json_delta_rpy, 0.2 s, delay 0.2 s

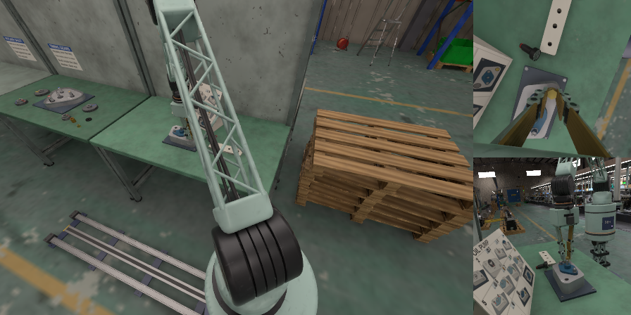R 640 -620 100, 0 0 -100, -17 99 0, 23. Base. Camera 11 136 859, 27 -64 -72, -92 -38 0

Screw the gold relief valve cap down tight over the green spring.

{"arm": {"rotation": {"roll": -0.1, "pitch": 0.0, "yaw": -17.2}, "grip": 0.01}}
